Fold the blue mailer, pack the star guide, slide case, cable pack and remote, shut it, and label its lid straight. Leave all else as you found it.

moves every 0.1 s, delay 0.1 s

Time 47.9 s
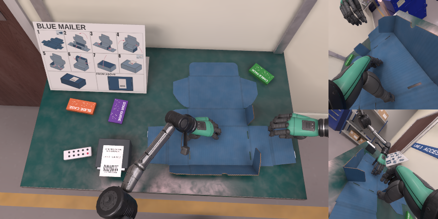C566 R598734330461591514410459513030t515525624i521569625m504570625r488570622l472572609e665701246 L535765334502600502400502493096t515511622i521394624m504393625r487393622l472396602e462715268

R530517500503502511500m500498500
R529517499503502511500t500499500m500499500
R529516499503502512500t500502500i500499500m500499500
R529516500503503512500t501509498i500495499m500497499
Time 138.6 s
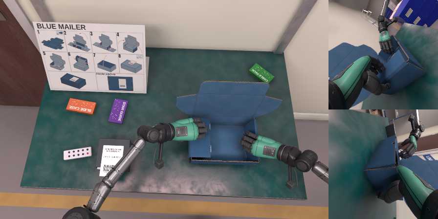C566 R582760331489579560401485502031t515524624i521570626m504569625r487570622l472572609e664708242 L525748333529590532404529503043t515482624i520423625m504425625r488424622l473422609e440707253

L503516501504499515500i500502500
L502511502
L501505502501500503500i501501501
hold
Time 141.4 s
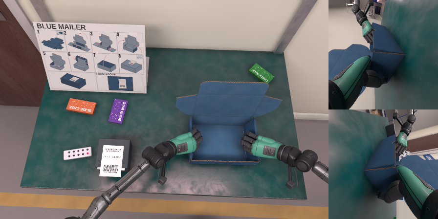C566 R582760331489579560401485502031t515524624i521570626m504569625r487570622l472572609e664708242 L521760333513576564401515503017t515459625i521427625m505428625r487429622l471428610e435707246

Lt501488494i500507499m499504499r500503499
Lt503477488i500514497m500508498r501505499
Lt503475486i500515496m500509497r501506498
L498503500t502484492i500512498m500508498l500503500
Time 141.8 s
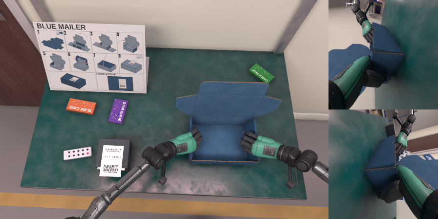C566 R582760331489579560401485502031t515524624i521570626m504569625r487570622l472572609e664708242 L521760333513576563401514502009t516454622i521430625m504429625r487428622l472428609e435707246

L498501500t500503501i500501500m500501500r500502499l500501500
Lt501490496i499507499m500504499r500503499
Lt503477488i499513496m500507498r500503499l501502500
Lt504472484i499516495m500509497r500504499
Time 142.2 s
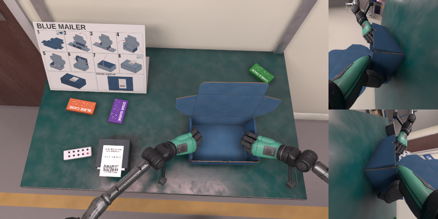C566 R582760331489579560401485502031t515524624i521570626m504569625r487570622l472572609e664708242 L521760332512576563401514502011t516456623i521430625m504429625r488429622l472428609e434707246

Li500516495m500509497
Lt503474485r500504499
hold
Li499513496
Lt502480490i499510497m500506498
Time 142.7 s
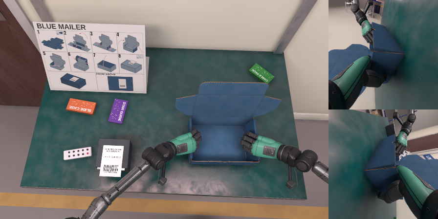C566 R582760331489579560401485502031t515524624i521570626m504569625r487570622l472572609e664708242 L521760332512576564401514502007t516454622i521433624m504431625r487430622l472428609e434707246

Lt501493497i500503499m500502499r500501500l500501500
Lt499503501i500499501m500501500
Lt501490495i500506499m500504499r500502500
Lt503478488i499514496m500508498r500504499
L499502502t504473484i499516495m500509497l500502500
Lt503474485r500505499
hold
Ll500502500
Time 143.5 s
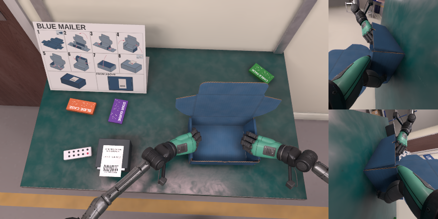C566 R582760331489579560401485502031t515524624i521570626m504569625r487570622l472572609e664708242 L521760332512576564401514502004t516453622i521435624m504433625r487431621l472428609e434707246

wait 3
L499505502
L499509502
L499513501
L499516502
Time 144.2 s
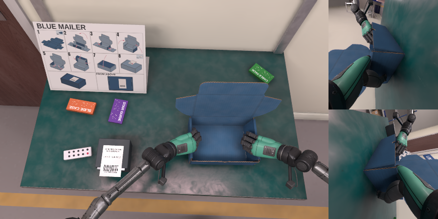C566 R582760331489579560401485502031t515524624i521570626m504569625r487570622l472572609e664708242 L521760332512576564401514502004t516453622i521435624m504433625r487431622l472429609e434707246

L499516502502501500500
hold
hold
L499517502
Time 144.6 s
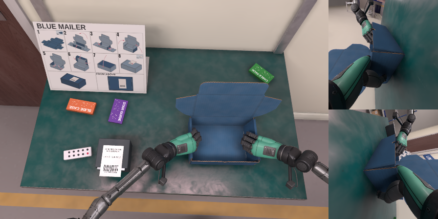C566 R582760331489579560401485502031t515524624i521570626m504569625r487570622l472572609e664708242 L521761332512576564401515502004t515453622i521435624m504433625r487431622l472429609e435707246

L499518502
L499520502
L500521502t503481490i500510497m501506498
Lt501493497i500503499m500502499r500501500l500501500
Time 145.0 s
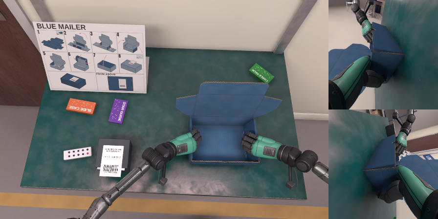C566 R582760331489579560401485502031t515524624i521570626m504569625r487570622l472572609e664708242 L521761332512576564401515502004t515453622i521435624m503433625r487431622l472428609e435707246

L499521502t501500500i500499500m500499500r500499500l500499500
Lt501501500i500498500m500498500r500498500l500498500
Lt501501500i500498500m500498500r500498500l500498500
Lt501502500i500498500m500497500r500497500l500497500
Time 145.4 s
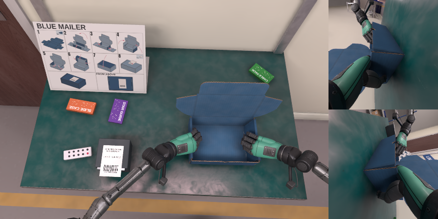C566 R582760331489579560401484502031t515524624i521570626m504569625r487570622l472572609e664708242 L521761332513576563401515502007t514455622i521434624m504432625r487430622l472427609e435708246

Lt501509501i500494500m500495500r500495500l500495500
Lt502519502i500494501r500497500l500497500
Lt502520502i500496501m500498501r501500500l501500500
Lt501513502i500500501m500502501r500503500l500503500
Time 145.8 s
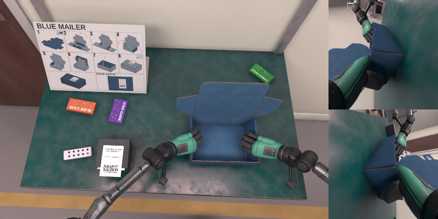C566 R582760331489579561401484502031t515524624i521570626m504569625r487570622l472572609e664708242 L522761332513577563401516502020t515463623i521429625m504427625r487425622l472423609e435708246

Lt500505501i500502500m500503500r500504500l500504500
L497519502i500503500m500504500l500504500
Lr500502500
L497520502
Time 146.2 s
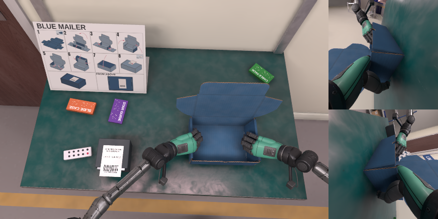C566 R582760331489579561401484502031t515524624i521570626m504569625r487570622l472572609e664708242 L522761332514577563401516502032t515476625i521429625m504429625r487429622l472427609e435708246

hold
hold
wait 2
L497521502
L498522502
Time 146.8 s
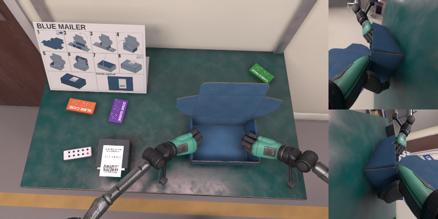C566 R582760331489579561401484502031t515524624i521570626m504569625r487570622l472572609e664708242 L522761332514577562401516502030t515476625i521430625m504431625r487430622l473428609e435708246

hold
R502515502 L498521502
R502510502 L498514502
R502504503 L498506502
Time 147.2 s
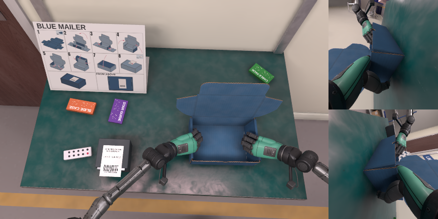C566 R582760331488579561401484502031t515524624i521570626m504569625r487570622l472572609e664708242 L522762332514577562401516502030t515476625i521430625m504431625r487430622l473428609e435708246

R501497503 L498498502
R501492502 L499492502
R501493502 L499492502
hold
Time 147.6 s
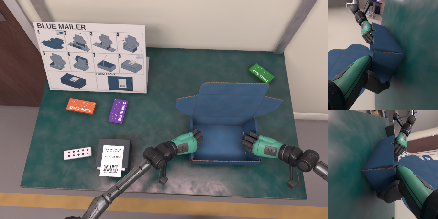C566 R583758331489578562401485501031t515524624i521571626m504569625r487570622l472572609e665708241 L522759332513576564401514503030t515476625i521430625m504431625r487430622l473428609e434707246

hold
Ri500498499
hold
hold
R500500498 L500500499
